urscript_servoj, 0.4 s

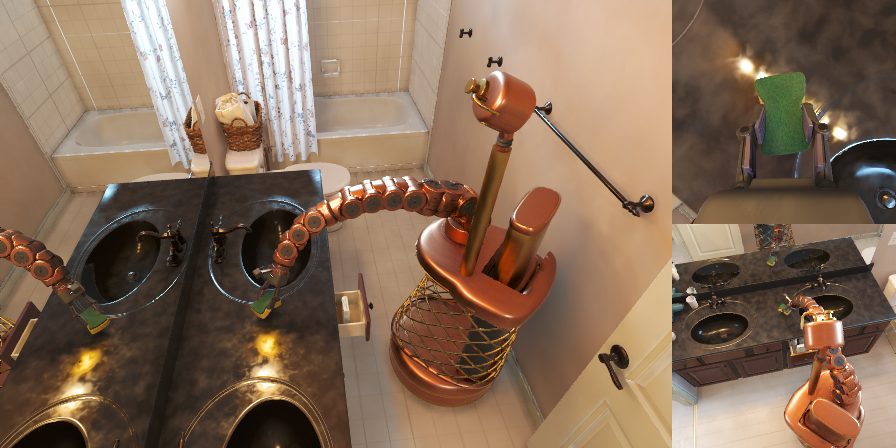R joints -67 23 10 11 23 14 130, 456 710 252, 5 58 -81, 99 -12 -3, 44. Torso joints 589. Camera -331 1222 1445, 48 -56 -67, -77 -64 -2
servoj([-1.1709, 0.4054, 0.1734, 0.1843, 0.4048, 0.2356, 2.2646])
rq_move(137)
set_torso([0.589])

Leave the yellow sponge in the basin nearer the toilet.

servoj([-1.0877, 0.3684, 0.2007, 0.2292, 0.3275, 0.2177, 2.2512])
rq_move(141)
